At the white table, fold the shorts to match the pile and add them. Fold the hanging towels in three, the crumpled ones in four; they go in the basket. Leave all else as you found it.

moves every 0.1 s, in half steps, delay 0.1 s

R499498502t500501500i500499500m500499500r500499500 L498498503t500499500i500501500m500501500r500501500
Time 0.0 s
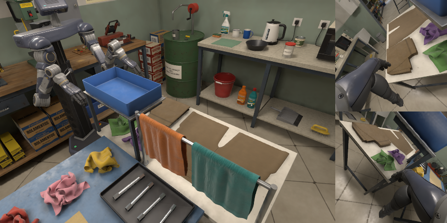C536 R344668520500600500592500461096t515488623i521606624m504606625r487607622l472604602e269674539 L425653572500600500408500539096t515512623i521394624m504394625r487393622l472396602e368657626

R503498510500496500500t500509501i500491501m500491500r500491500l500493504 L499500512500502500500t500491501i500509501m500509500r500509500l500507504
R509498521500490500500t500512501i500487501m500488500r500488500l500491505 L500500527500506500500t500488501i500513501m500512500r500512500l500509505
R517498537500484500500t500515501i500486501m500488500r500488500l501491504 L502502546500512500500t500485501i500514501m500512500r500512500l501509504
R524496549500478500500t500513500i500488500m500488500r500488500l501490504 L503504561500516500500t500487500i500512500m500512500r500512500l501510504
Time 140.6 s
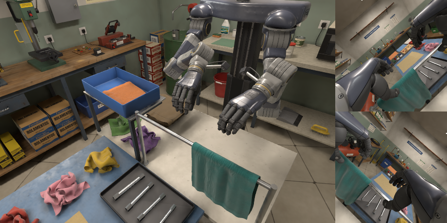C536 R511604393482592464459460418052t515513624i521580625m504580625r487581622l472583609e501606495 L542604366466591478577540550052t515487624i521420625m504420625r488419622l472418609e603629429

R554512435501500498500 L551512436
R537514445501500498500 L533514447502498497500
R519520457502500497500 L517520460502498497500
R497530466505498496500 L494530471502500494500
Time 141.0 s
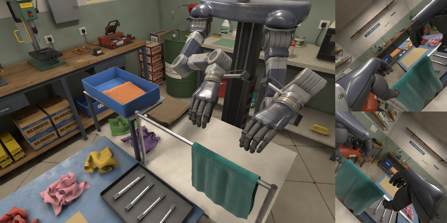C536 R523607378482592466458462418052t515513624i521580625m504580625r487581622l472583609e512599485 L553607351467592479577539551052t515487624i521420625m504420625r488419622l472418609e607626424

R483540473507498497500 L479538475503500492500
R479540478505500496500 L474540481504500491500
R483534483505500496500 L479536485503500492500
R490520493504500498500 L489520495
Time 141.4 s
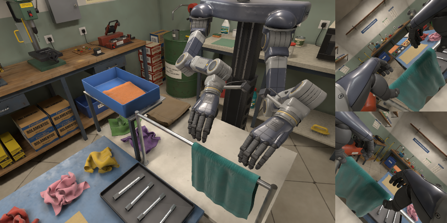C536 R521616371485594471458467416052t515513624i521580625m504580625r487581622l472583609e516596482 L550616345473594482579533552052t515487624i521420625m504420625r488419622l472418609e606624422

hold
L501496506500500500500
R499496504
hold
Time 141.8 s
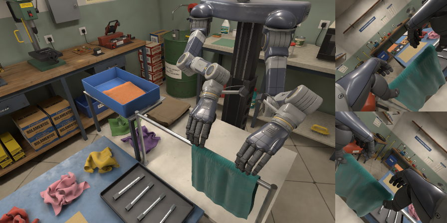C536 R520618370486595472457469415052t515513624i521580625m504580625r487581622l472583609e517595481 L549618344474595483580531552052t515487624i521420625m504420625r488419622l472418609e605624422

hold
hold
hold
R500498507 L499496504
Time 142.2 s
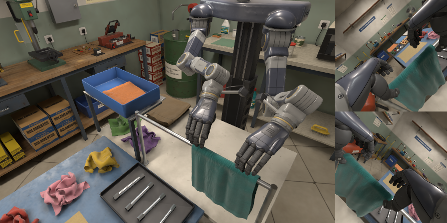C536 R520618369486595472457469415052t515513624i521580625m504580625r487581622l472583609e517595481 L549619344474595483580531552052t515487624i521420625m504420625r488419622l472418609e605624422

R497498508 L496496505
hold
hold
hold
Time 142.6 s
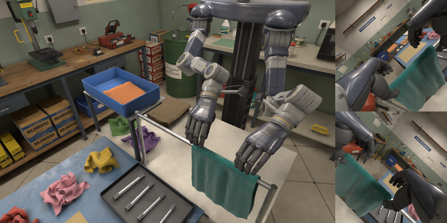C536 R519618370486595472457469415052t515513624i521580625m504580625r487581622l472583609e517596481 L548618344474595483580531552052t515487624i521420625m504420625r488419622l472418609e605623422

hold
R499502504501500498500 L500502503
R498508503 L498510503501500498500
R497518500504500498500 L496518502504500495500
R497524498506500499500 L494522498504500495500
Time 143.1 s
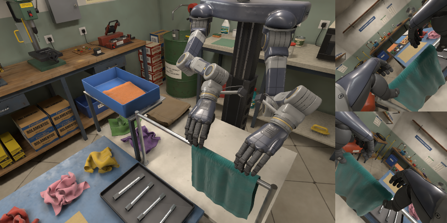C536 R519619370487595473457470415052t515513624i521580625m504580625r487581622l472583609e517596481 L548619344474595484580530552052t515487624i521420625m504420625r488419622l472418609e605624422

R495524496504500498500 L495526496504500495500
R494524498505500496500 L497524498502500494500
R497520500 L497518500
R499512502503500500500 L497512500501500498500
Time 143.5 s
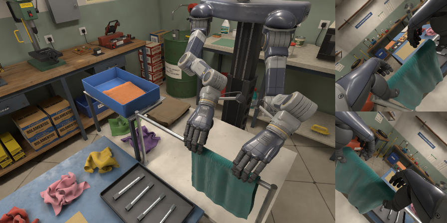C536 R518625369489597477456475414052t515513624i521580625m504580625r487581622l472583609e519595480 L547625343479597486581525553052t515487624i521420625m504420625r488419622l472418609e604624422

L499506502
hold
R499498504
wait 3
Rt500505500i500495500m500495500r500495500l500494500 Lt500494500i500505500m500505500r500505500l500506500
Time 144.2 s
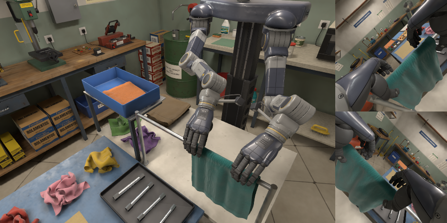C536 R518627368489597479456476413052t515513624i521580625m504580625r487581622l472583609e520594480 L547627342479597487581525553052t515487624i521420625m504420625r488419622l472418609e604624422

hold
Rt500505500i500495500m500495500r500495500l500494500 Lt500495500i500505500m500505500r500505500l501506500
Rt500504500i500495500m500495500r500495500l500494500 Lt500496500i500505500m500505500r500505500l501506500
Rt500504500i500495500m500495500r500495500l500494500 Lt500496500i500505500m500505500r500505500l500506500
